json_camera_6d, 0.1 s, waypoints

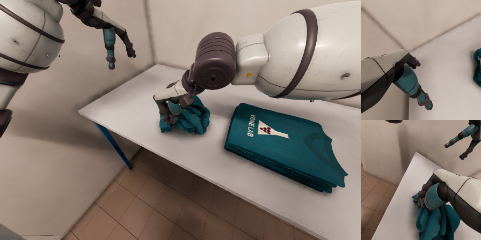R -37 -1 443, 0 69 72, -81 -42 41, 0, tips 19 50 153, 30 59 154, 5 65 153. L -251 -266 521, 0 70 72, -30 68 -67, 119, tips 22 14 152, 30 -130 154, 6 -130 154. Base. Head 17 46. Camera 426, 0 -70 -72
{"right": {"position": [-0.037, -0.001, 0.443], "rotation": [-0.585, 0.584, -0.563, -0.811, -0.422, 0.405], "gripper": 0.000, "thumb": [0.019, 0.050, 0.153], "index": [0.030, 0.059, 0.154], "middle": [0.005, 0.065, 0.153]}, "left": {"position": [-0.251, -0.266, 0.521], "rotation": [0.955, 0.211, -0.206, -0.295, 0.684, -0.667], "gripper": 0.119, "thumb": [0.022, 0.014, 0.152], "index": [0.030, -0.130, 0.154], "middle": [0.006, -0.130, 0.154]}, "base": [0.000, 0.000, 0.000], "head": [0.300, 0.799]}

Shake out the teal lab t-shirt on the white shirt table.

{"right": {"position": [-0.035, -0.019, 0.434], "rotation": [-0.576, 0.586, -0.569, -0.817, -0.412, 0.403], "gripper": 0.000, "thumb": [0.026, 0.083, 0.137], "index": [0.028, 0.037, 0.143], "middle": [0.007, 0.056, 0.148]}, "left": {"position": [-0.251, -0.266, 0.521], "rotation": [0.955, 0.211, -0.206, -0.295, 0.684, -0.667], "gripper": 0.119, "thumb": [0.022, 0.014, 0.152], "index": [0.030, -0.130, 0.154], "middle": [0.006, -0.130, 0.154]}, "base": [0.000, 0.000, 0.000], "head": [0.300, 0.798]}
